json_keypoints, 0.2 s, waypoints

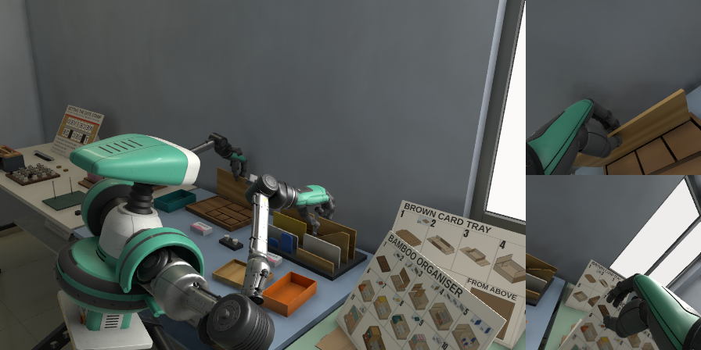R 498 -261 1097, 49 0 -87, 87 0 49, 20, tips 15 30 125, 24 64 126, 6 65 125, -10 40 66, -22 39 59. L 699 575 909, 3 8 -100, -95 -30 -5, 1, tips 16 -37 124, 24 -53 125, 7 -54 125, -10 -43 56, -22 -42 51. Base. Camera -199 -1136 1605, 48 81 -33, 86 -51 1
{"right": {"points": [438.6, -261.1, 1202.0, 480.1, -261.2, 1087.7, 514.9, -261.2, 1107.3], "thumb": [14.6, 29.5, 124.7], "index": [23.9, 64.3, 125.7], "middle": [6.4, 64.7, 125.2], "ring": [-10.1, 40.0, 65.8], "little": [-21.8, 38.8, 59.4]}, "left": {"points": [695.8, 566.1, 1028.2, 689.2, 572.3, 908.0, 709.5, 578.6, 909.1], "thumb": [15.7, -37.2, 124.5], "index": [24.4, -53.0, 125.4], "middle": [7.1, -54.1, 124.8], "ring": [-10.3, -42.8, 56.2], "little": [-22.0, -41.7, 51.2]}, "base": [0.0, 0.0, 0.000]}

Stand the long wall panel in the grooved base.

{"right": {"points": [438.5, -261.4, 1202.0, 480.1, -261.4, 1087.7, 514.7, -261.5, 1107.2], "thumb": [14.6, 29.6, 124.7], "index": [23.9, 64.3, 125.8], "middle": [6.4, 64.4, 125.9], "ring": [-10.2, 40.0, 65.8], "little": [-21.3, 39.3, 59.1]}, "left": {"points": [695.6, 565.9, 1028.8, 689.8, 572.2, 908.7, 708.8, 578.2, 909.7], "thumb": [17.7, -51.2, 119.9], "index": [21.9, -46.8, 123.0], "middle": [6.1, -49.1, 122.8], "ring": [-10.7, -42.3, 55.9], "little": [-21.6, -41.7, 51.2]}, "base": [0.0, 0.2, 0.000]}
